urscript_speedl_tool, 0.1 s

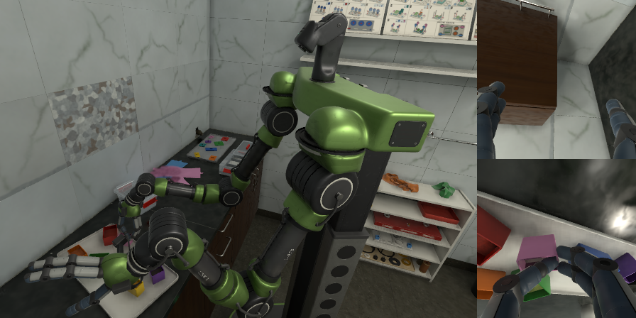R -404 792 777, 0 94 -35, 99 -6 -16, 0, tips 0 -6 144, 12 7 146, -12 7 146. L -317 467 308, -93 14 -33, 10 98 14, 126, tips 0 75 145, 12 -74 147, -12 -74 147. Base. Camera 866, 3 46 89, 100 -6 0

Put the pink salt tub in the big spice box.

speedl(in_tool([0.088, 0.064, -0.177, 0.20, -0.03, 0.51]), a=5) # right
rq_move(255) # right
set_thumb([0.000, 0.000, 0.000]) # right
set_index([0.000, 0.000, 0.000]) # right
set_middle([0.000, 0.000, 0.000]) # right
speedl(in_tool([0.000, 0.000, 0.000, 0.00, 0.00, 0.00]), a=5) # left
rq_move(0) # left
set_thumb([0.000, 0.000, 0.000]) # left
set_index([0.000, 0.000, 0.000]) # left
set_middle([0.000, 0.000, 0.000]) # left
set_base([0.000, 0.000, 0.00])
